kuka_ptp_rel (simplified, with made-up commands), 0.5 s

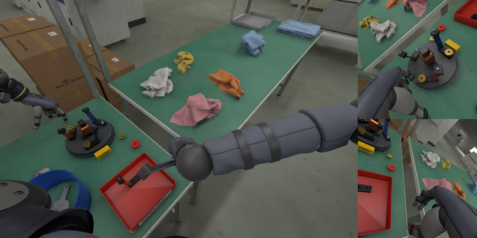R joints 93 2 -109 120 43 -74 94, 363 118 948, 3 -2 -100, 82 57 1, 36, tips 15 21 124, 24 72 125, 6 72 125, -10 40 66, -21 40 59. L joints 42 91 -60 63 123 -71 -67, 354 657 934, -30 4 -95, -80 54 27, 58, tips 16 4 124, 15 -94 125, 6 -44 74, -10 -40 66, -22 -39 59. Torso joints 729. Base. Head 20 48. Camera 124 27 1439, 63 23 -74, 34 -94 0

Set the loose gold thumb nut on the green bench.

R: PTP_REL {A1 0.01, A2 0.06, A3 -0.01, A4 0.14, A5 -0.06, A6 -0.06, A7 0.08}
L: PTP_REL {A1 2.03, A2 -11.22, A3 2.68, A4 -16.82, A5 7.94, A6 -14.31, A7 -13.44}
L: GRIP(36.2)
L: SET_thumb({thumb_x 0.2, thumb_y -10.4, thumb_z 0.1})
L: SET_index({index_x 0.0, index_y 12.8, index_z -0.3})
